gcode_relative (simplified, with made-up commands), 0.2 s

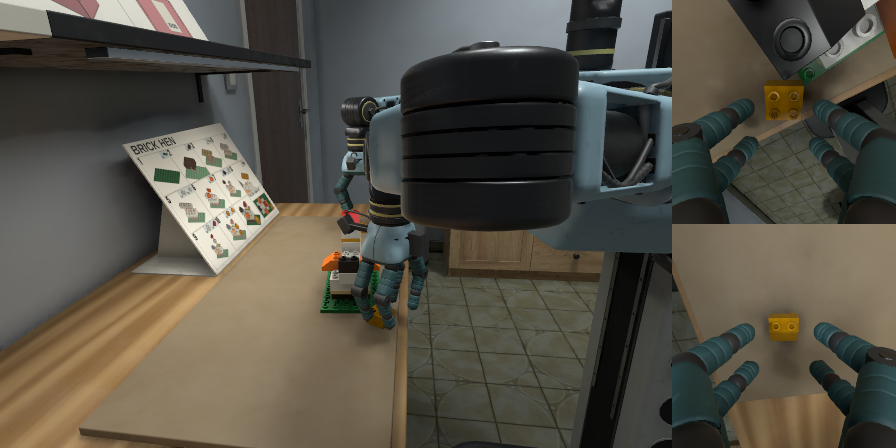R 421 -262 873, 1 7 -100, 99 -11 0, 46, tips 18 -31 131, 19 32 131, -19 31 131, -19 -31 131. L 321 151 845, 0 0 -100, -49 -87 0, 46, tips 18 31 131, 19 -31 131, -19 -31 131, -19 31 131. Base. Camera 285 691 1157, 19 -93 -32, -98 -19 -4

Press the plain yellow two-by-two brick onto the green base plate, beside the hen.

T1 G91 G1 X0.0 Y0.0 Z0.0 A0.0 B0.0 C0.0 S45.3
T2 G91 G1 X0.0 Y0.0 Z-6.9 A0.0 B0.0 C0.0 S46.4
